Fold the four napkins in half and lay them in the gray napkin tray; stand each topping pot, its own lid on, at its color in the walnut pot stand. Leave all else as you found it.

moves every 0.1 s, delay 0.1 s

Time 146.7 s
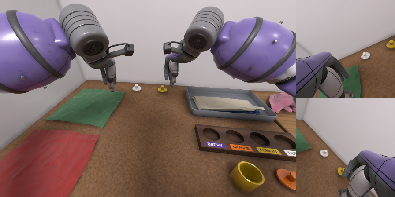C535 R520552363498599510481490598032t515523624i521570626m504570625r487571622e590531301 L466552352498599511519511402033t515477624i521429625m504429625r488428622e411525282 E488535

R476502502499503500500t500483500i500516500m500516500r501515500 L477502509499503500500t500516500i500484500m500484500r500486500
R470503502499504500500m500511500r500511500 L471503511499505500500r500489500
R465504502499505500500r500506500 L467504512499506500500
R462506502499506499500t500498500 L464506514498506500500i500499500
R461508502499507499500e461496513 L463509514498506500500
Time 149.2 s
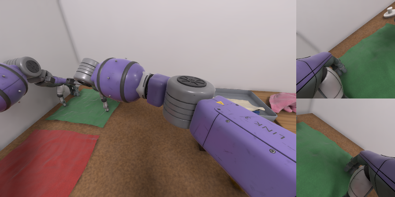C535 R456584367500600500517500599070t515504624i521589626m504589625r487590622e520537308 L404584376500600500483500401070t515496624i521411625m504410625r487410622e408539279 E488535

R500507500 L501507500
R500505500 L500505500
L500503500
R500503500
Lm500500501
hold
Lt502491500i500508500m500508500r500508500
Lt502486500i500512500m500511500r500512500
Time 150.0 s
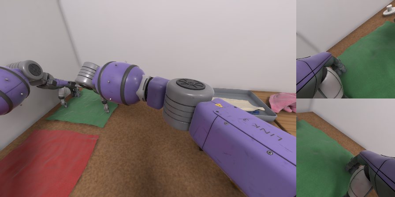C535 R456587367500600501517499599070t515504624i521589626m504590625r487590622e520539308 L405587376500600501483501401070t515496624i521411625m504411625r487410622e408541280 E488535

hold
hold
Li500501500m500504500
hold
hold
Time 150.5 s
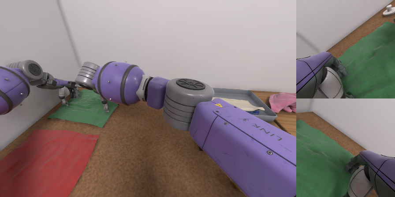C535 R456587367500600501517499599070t515504624i521589626m504590625r487590622e520539308 L405586376500600501483501401050t516486624i521422625m504419625r488422622e408541280 E488535

Rm501500501
hold
Rt501500501
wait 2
Rr500498500
Rt501505500i500493500m500492500r500492500
Rt502514500i500489500m500488500r500489500
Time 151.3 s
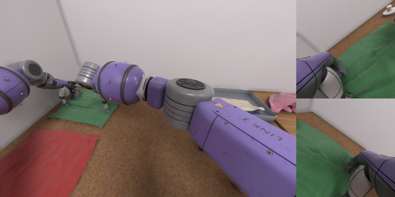C535 R456586367500600501517499599070t515504625i521589626m504589626r487589622e520539308 L405586376500600501483501401049t516485624i521422625m504420625r488422622e408541280 E488535

hold
R500504500
hold
hold
hold
